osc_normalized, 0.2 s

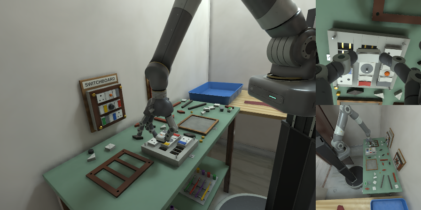R 544 -22 935, 3 -2 -100, 82 -56 4, 39, tips 0 -32 176, 30 96 176, 0 30 178, -30 95 176. Base. Camera 532 602 1291, 2 -94 -33, -100 0 -8

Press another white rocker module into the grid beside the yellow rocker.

[-0.017, -0.080, -0.092, 0.009, -0.004, -0.078, 0.68, 0.000, 0.000, 0.000, 0.000, 0.000, 0.000, 0.000, 0.000, 0.000, 0.000, 0.000, 0.000, 0.000, 0.000, 0.000]
